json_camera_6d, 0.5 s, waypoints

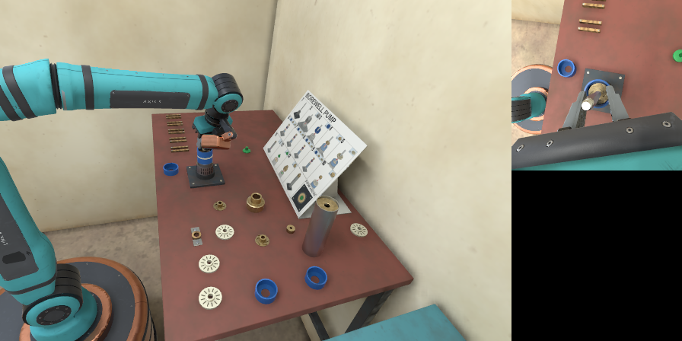R -167 -92 923, -37 51 77, 76 -31 57, 33. Camera 624, 11 -81 -58
{"arm": {"position": [-0.167, -0.092, 0.923], "rotation": [-0.533, -0.800, 0.276, 0.761, -0.310, 0.570], "gripper": 0.033}}

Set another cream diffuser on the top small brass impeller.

{"arm": {"position": [-0.122, -0.032, 0.816], "rotation": [-0.558, -0.790, 0.255, 0.737, -0.329, 0.590], "gripper": 0.045}}
